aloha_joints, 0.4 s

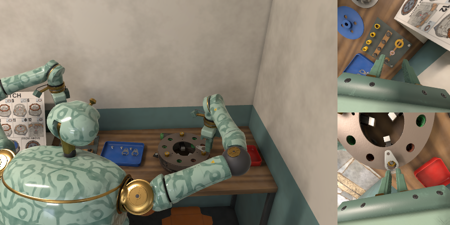R joints 145 61 -120 94 -110 114 -89, 535 -388 139, 0 1 -100, 98 -17 0, 13. L joints 142 52 -102 103 -110 125 -40, 502 268 200, 1 0 -100, 73 68 0, 44. Torso joints 171. Base. Camera -512 -495 991, 81 22 -55, 27 -96 2
[2.470, 0.912, -1.774, 1.806, -1.922, 2.183, -0.696, 0.40, 2.529, 1.069, -2.086, 1.639, -1.913, 1.991, -1.555, 0.12, 0.171, 0.000, 0.000, 0.000]

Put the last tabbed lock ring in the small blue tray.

[2.472, 0.911, -1.773, 1.806, -1.922, 2.185, -0.695, 0.40, 2.461, 0.932, -1.978, 1.760, -1.838, 1.928, -0.971, 0.00, 0.171, 0.000, 0.000, 0.000]
